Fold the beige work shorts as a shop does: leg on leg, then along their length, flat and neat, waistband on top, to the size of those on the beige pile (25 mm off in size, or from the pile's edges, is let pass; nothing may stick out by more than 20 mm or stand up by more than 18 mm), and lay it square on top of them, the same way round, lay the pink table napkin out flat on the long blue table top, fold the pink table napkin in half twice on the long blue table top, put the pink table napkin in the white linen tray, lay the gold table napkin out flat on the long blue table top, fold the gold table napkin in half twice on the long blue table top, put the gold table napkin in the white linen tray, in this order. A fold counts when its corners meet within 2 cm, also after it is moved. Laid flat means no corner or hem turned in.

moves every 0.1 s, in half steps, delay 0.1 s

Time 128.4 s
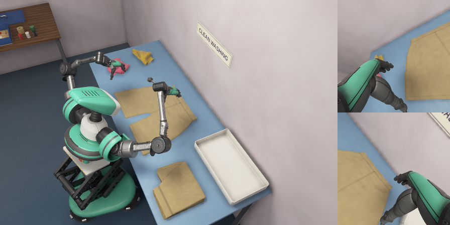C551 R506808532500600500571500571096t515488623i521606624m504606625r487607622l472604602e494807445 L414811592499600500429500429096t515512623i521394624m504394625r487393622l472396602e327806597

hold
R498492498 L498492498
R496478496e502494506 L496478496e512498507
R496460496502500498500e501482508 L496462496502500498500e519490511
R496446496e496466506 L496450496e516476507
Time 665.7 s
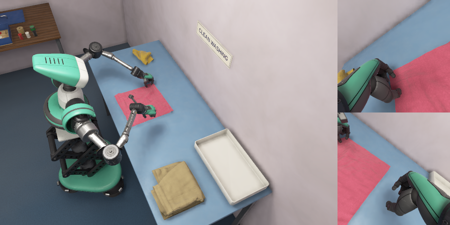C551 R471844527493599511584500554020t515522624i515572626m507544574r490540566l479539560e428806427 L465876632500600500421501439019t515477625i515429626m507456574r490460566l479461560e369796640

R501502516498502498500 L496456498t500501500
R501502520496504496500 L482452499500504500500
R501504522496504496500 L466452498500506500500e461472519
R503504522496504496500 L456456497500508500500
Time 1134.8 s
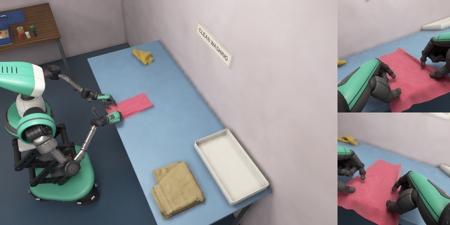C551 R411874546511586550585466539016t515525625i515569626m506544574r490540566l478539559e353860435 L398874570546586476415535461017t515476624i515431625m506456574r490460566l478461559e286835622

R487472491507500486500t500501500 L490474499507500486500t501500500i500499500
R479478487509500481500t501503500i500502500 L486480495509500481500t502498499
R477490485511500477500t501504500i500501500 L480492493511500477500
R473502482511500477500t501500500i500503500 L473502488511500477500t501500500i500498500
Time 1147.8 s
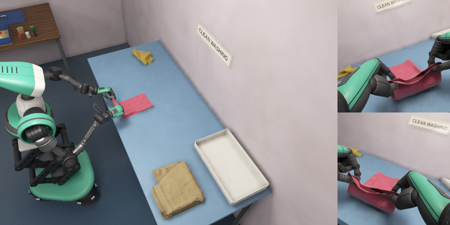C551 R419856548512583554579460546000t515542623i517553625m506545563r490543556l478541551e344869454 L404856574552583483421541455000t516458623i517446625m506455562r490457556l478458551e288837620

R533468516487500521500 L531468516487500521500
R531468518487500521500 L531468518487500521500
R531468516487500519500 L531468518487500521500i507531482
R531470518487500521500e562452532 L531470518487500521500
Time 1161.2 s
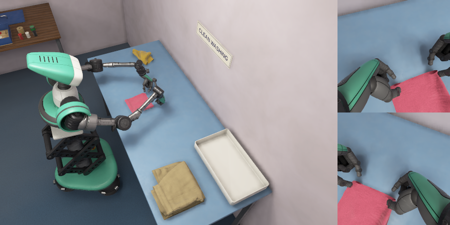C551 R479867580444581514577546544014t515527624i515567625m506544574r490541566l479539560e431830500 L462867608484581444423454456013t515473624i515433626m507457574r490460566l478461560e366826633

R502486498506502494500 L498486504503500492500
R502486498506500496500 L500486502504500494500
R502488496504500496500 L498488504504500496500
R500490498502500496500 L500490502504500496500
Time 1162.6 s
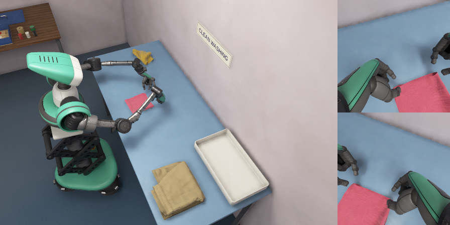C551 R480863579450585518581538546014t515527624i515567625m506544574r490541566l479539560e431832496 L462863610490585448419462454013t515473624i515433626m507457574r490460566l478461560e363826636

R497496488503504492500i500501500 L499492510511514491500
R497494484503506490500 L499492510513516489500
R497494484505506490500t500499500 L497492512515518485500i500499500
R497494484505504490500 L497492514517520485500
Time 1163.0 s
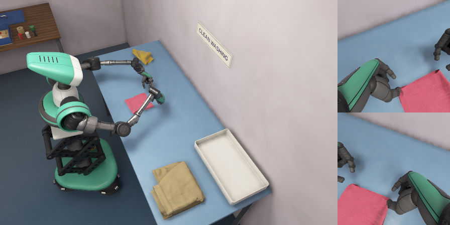C551 R480862576457587522584531544014t515527624i515567625m506544574r490541566l479539560e430835491 L462862613492590457412473460013t515473624i515433626m507457574r490460566l478461560e361825637

R495494484505504490500 L497492512517520485500t500501500
R495494484505504490500 L497494512517520487500
R493496484505506490500 L497496512517520487500
R493496484505506490500 L499496512517518485500
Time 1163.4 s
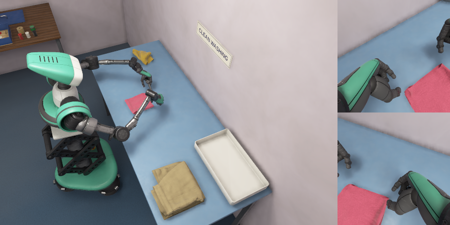C551 R479861573464589527588522542015t515526624i515568625m506544574r490541566l479539560e429838484 L462861616496595470405487472015t515474624i515432626m507456574r490460566l478461560e358825640

R491496485505504490500t500499500i500501500 L497496512517518485500t500501500i500499500
R491496485505504490500 L497496510517520485500
R491496487505506490500 L497496510517520485500
R491496487505506488500 L497498510517520487500
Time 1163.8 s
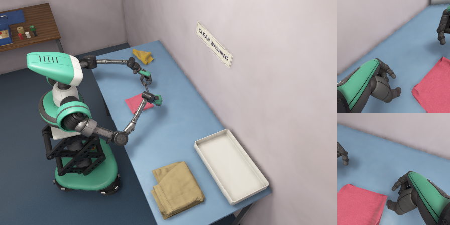C551 R478860571472591531590515540016t515525624i515568625m506544574r490541566l479539560e427842478 L462860619503598480402499483016t515475624i516432626m507456574r490460566l478461560e354825642

R489498489505504488500t500499500e490508469 L497498510517520487500
R487498489505504490500 L499498510515520485500
R487498489505506490500 L497498510515518485500
R487498489505506490500 L497500510513518483500
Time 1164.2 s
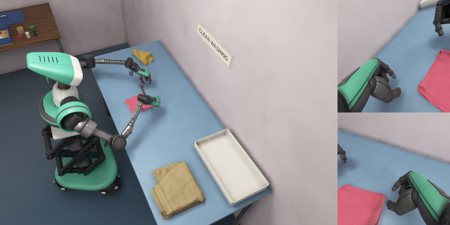C551 R476860568482591536593504536017t515525624i515568625m506544574r490541566l479539560e424844471 L461860622512599493401512500016t515475624i516432626m507456574r490460566l478461560e350826644

R485500491505506490500 L497500508509518481500
R483500491503504492500 L497502510501516480500
R483500491501504492500 L495502512495516478500
R483500491501506492500 L495504510492516476500
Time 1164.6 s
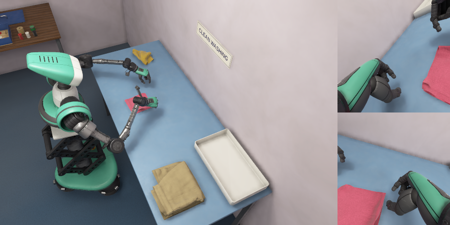C551 R473860566490591539594497533017t515524624i515568625m506544574r490541566l479539560e421846467 L461860624525597495404526513016t515475624i516432626m507456574r490460566l478461560e344827646

R481502491501506492500 L497504512492514474500
R481502489501506492500 L497508512492514474500
R481502489501506492500 L495510510490516477500
R479500489503506492500 L495510510490516477500
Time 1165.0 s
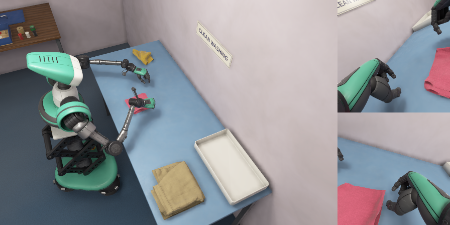C551 R470860565496591541595491529017t515524624i515568625m506544574r490541566l479539560e418848463 L461861625539591487411541520016t515475624i516432626m507456574r490460566l478461560e338830647

R477502489504504494500 L497510512492514476500
R477502487501504492500 L497512512492514476500
R477502487501506492500 L497514510492516476500
R475504488501506492500 L499516508492516474500
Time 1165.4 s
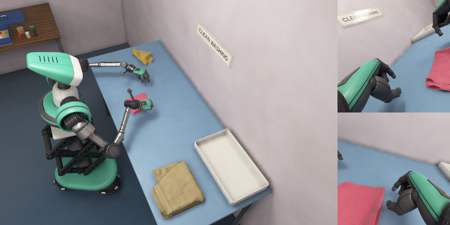C551 R465860562504590542596484525017t515524624i515568625m506544574r490541566l479539560e415850459 L461863628553581475423558526016t515475624i516432626m507456574r490460566l478461560e334836644

R475504490501506492500 L499514508492516474500
R475504488501506492500 L497516508492516474500
R475506488504506494500 L497516508492514476500
R477506489504504494500e485502481 L498516506493512478500
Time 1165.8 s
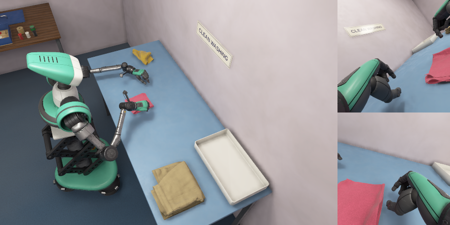C551 R461861560511590543596479521017t515524624i515568625m506544574r490541566l479539560e411852456 L461865629562570465437571530016t515475624i516432626m507456574r490460566l478461560e336847636

R479504491502504494500 L500512504493512480500
R484502493 L500510502495510484500
R488502495500502496500 L500506502497506490500
R494500496
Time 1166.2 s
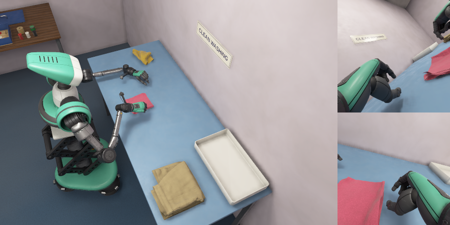C551 R457862558515588544595475517017t515524624i515568625m506544574r490541566l479539560e408852452 L461867630568558456450581531016t515475624i516432626m507456574r490460566l478461560e341851630

hold
L498500500500500500500
R500500500
L500500500
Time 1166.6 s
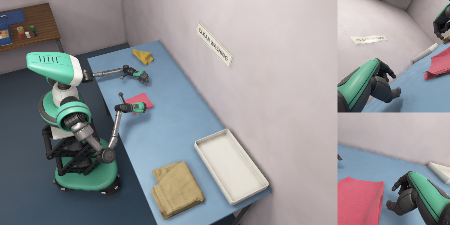C551 R456862558517588544595473517017t515524624i515568625m506544574r490541566l479539560e408853452 L461868630569557455452582531016t515475624i516432626m507456574r490460566l478461560e342851629

R498498502500504500500 L500492498502500502500
R494496504502508498500 L500486496502500506500
R491494509502512496500 L498478494505498508500
R487494511500516494500 L495470488507496512500e474482528
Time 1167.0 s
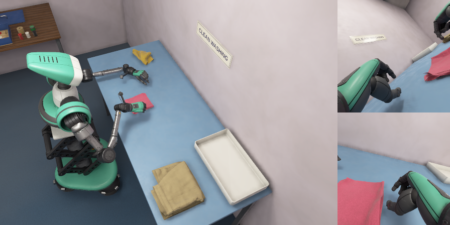C551 R455862558519588544595472513017t515524624i515568625m506544574r490541566l479539560e407854453 L461866630568559456450581532016t515475624i516432626m507456574r490460566l478461560e342851630

R485494513499520492500 L493470480509496513500
R483494515499524492500 L492472472509496515500
R481496515500524494500 L492482464505496520500
R483498515500520494500 L492488464501498520500
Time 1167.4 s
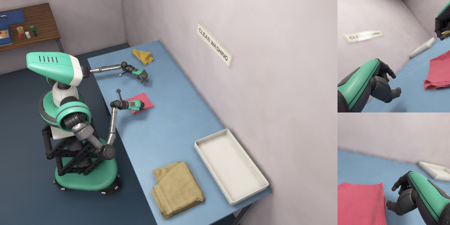C551 R453861561530586540595468499017t515524624i515568625m506544574r490541566l479539560e406858461 L459861625562569462441573535016t515475624i516432626m507456574r490460566l478461560e336847636

R487500513500516494500 L494494462497500520500
R489502511500512496500 L495498460493500520500
R491502509500510498500 L497500458493500518500
R490502507500508498500 L497500456493500516500
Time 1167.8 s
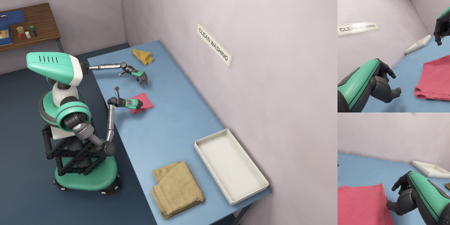C551 R450861563537585536593464488017t515524624i515568625m506544574r490541566l479539560e404861469 L457861617551576461430564533016t515475624i516432626m507456574r490460566l478461560e334841641

R490500507500508498500 L497498458495500516500
R491502509500508498500 L497500458495500516500e509480511
R493502508500508498500 L499500458493500514500e511480509
R492502507500508496500 L499502458493502516500
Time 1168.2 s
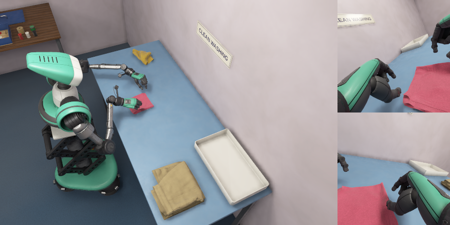C551 R449861565540585534591463484017t515524624i515568625m506544574r490541566l479539560e403863473 L457861609543580458424557531016t515475624i516432626m507456574r490460566l478461560e335838643

R492502507498508496500 L499502458493502518500
R492504507498510498500 L497504460493500520500
R492506507500512498500e499502520 L500506468491500521500
R494510504500510498500e499502516 L501510478491500521500
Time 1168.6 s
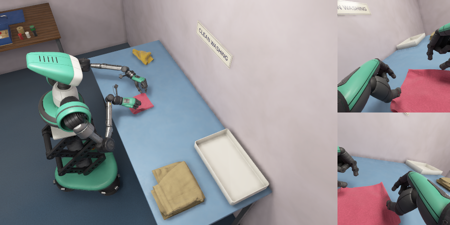C551 R447862566545584530589461477017t515524624i515568625m506544574r490541566l479539560e402864478 L456862599530583453416547528016t515475624i516432626m507456574r490460566l478461560e339835644

R498524502500506498500e496504504 L501522490495500514500
R498536500 L500534496
R500538500 L500536498
R500532500 L498534500
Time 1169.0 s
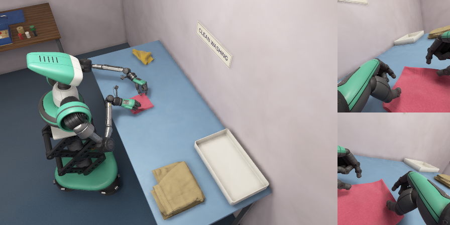C551 R447867567547584529588460474017t515524624i515568625m506544574r490541566l479539560e401865479 L456868597523584450412540527016t515475624i516432626m507456574r490460566l478461560e342835643

R498524500 L498524500
R498516500 L500518500
R500508498
hold
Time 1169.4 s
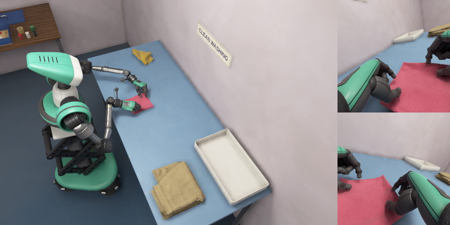C551 R446872567547584529588460474017t515524624i515568625m506544574r490541566l479539560e399865477 L456872597523584450412540527016t515475624i516432626m507456574r490460566l478461560e341838641

R500500500
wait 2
R500500500 L498502500
hold
R500502500 L500502498
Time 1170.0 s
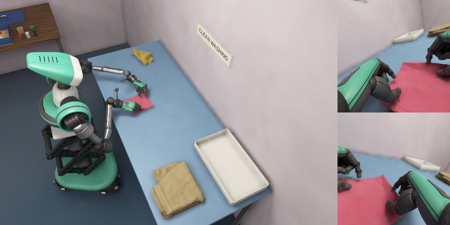C551 R447872567547584529588460474017t515524624i515568625m506544574r490541566l479539560e399865477 L456872597523584450413540527016t515475624i516432626m507456574r490460566l478461560e341838641

L500502498
R500502502
R500502502 L498502498
L498504498
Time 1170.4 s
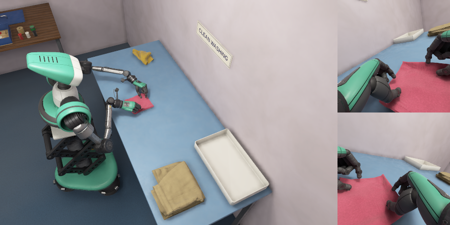C551 R447873567547584529588460474017t515524624i515568625m506544574r490541566l479539560e399865477 L456873597523584450412540527016t515475624i516432626m507456574r490460566l478461560e341838641

R500502500
Lt500501501
R500500500 Lt500502501
hold
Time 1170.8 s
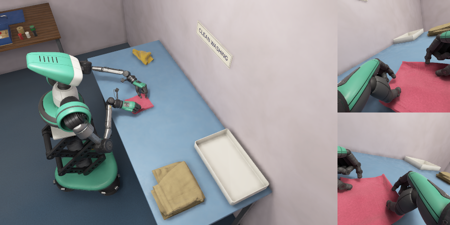C551 R447873567547584529588460474017t515524624i515568625m506544574r490541566l479539560e399865477 L455873597523584450412540527015t515474624i516432626m507456574r490460566l478461560e341838641

Lt499503501
hold
R500500500 Lt499504501
R500502500 Lt499504500
hold
R500502502 Lt499504500
Lt499504500
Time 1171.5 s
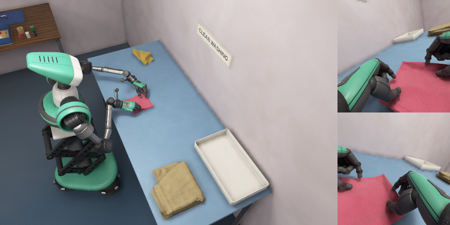C551 R447874567547584529588460474017t515525624i515568625m506544574r490541566l479539560e399865477 L455873597523584450412540527015t515474624i516432626m507456574r490460566l478461560e341838641

Lt499505501
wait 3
R500502500
Rt501500501 L500502500t499505500
hold
Lt499505500
Rt500498500
hold
hold
Lt499504501
Rt499497500
R500502502
L500504500
Rt499497501
hold
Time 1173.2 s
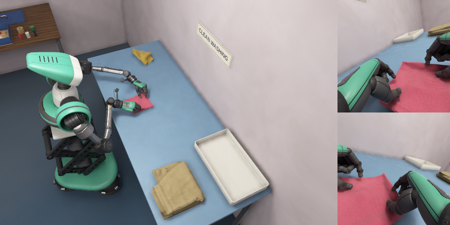C551 R446874567547584529588460474016t515526624i515568625m506544574r490541566l479539560e399866477 L456873597524584450413540527017t515476624i516432626m507456574r490460566l478461560e341838641

hold
R502502500t499496501 L498504500
R504502500500496500500 L498504500500496500500t498504501
R506502500500492500500 L496502502500492500500
R510502497500488500500t500496500 L494502502500488500500
R512504499500486500500t499496500 L492504503500486500500
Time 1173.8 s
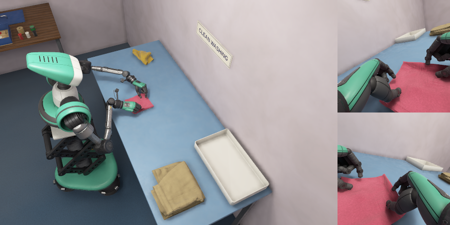C551 R447874567546584531589460477017t515524625i515568625m506544574r490541566l479539560e399865476 L455873597525584451412540523016t515475625i516432626m507456574r490460566l478461560e340838641

R514504499500482500500t499497500 L490504503500482500500
R514502499500480500500 L490504503500480500500
R514502499498480498500t498498500 L490504503500480500500
R514504499500480498500 L488504501500480500500
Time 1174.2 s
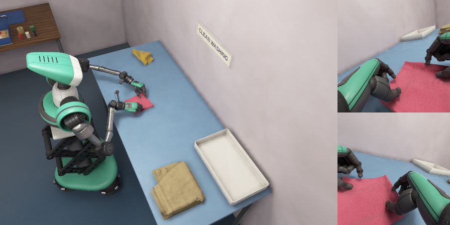C551 R450874567541584536591460489019t516523625i515568625m506544574r490541566l479539560e401863470 L454873598532583455409541511016t515475625i516432626m507456574r490460566l478461560e336835644

R514504499500480500500t497499500 L488504501500480500500t499506501
R514504499500480500500t497499500 L488504501500480500500t499506500
R516502501500480500500t498500500 L490504501500480500500
R516502501500480500500t499505499i500495499m500499499r500500499l500500499 L490504499500480500500
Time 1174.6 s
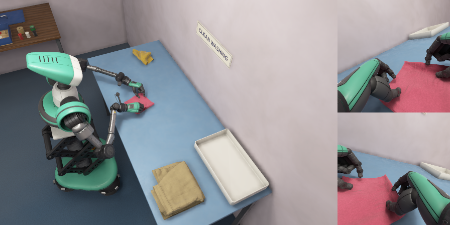C551 R452874567537584541592460500018t516523624i515568625m506544574r490541566l479539560e404860464 L452873598537583459409541500016t515475625i516432626m507456574r490460566l478461560e332836645

R516502501500480500500t500507499i501493499m500500497r500500497l500500497 L490504499500480500500
R514502503500480500500 L490504499500480500500
R512500503500480500500i500498500m500500497r500500497 L490504499500480500500
R512500503500480500500t499501500m500500497r500500497l500500498 L488504499500480502500t499506501
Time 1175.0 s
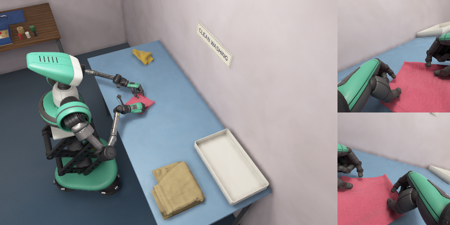C551 R454874568530584545591460513009t516529623i516563624m506544572r490541563l479539557e406857459 L450873598543583465410541487016t515475624i516432626m507456574r490460566l478461560e327844640

R512500503500480500500t499499500i499501500m500500497l500501498 L488504497500480502500
R512500505500480500500r500500499 L490504497500480500500
R512500505500480500500t500499501m500500501r500500501l500500501 L490506497500478500500
R512502505500480500500t500499501i500501501r500500502 L490506497500478500500
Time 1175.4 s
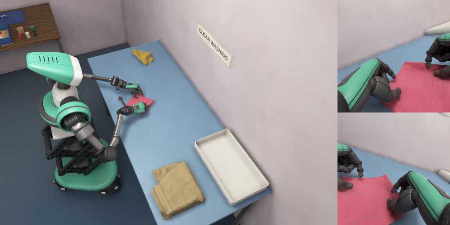C551 R457874569523584549588460526009t515530623i516563624m506544569r490541561l478540555e409853455 L448873598547583471412540475017t515476624i516432626m507456574r490460566l478461560e324850635

R510502505502480500500i500502501m500500502l501499502 L488504497500480500500
R510502505500480500500i500501500m500500502r500500502 L490504497500480500500
R512502505500480500500i499499500l500500501 L490506495502480500500
R512502505500480500500m500500502l500500501 L490504495502480502500
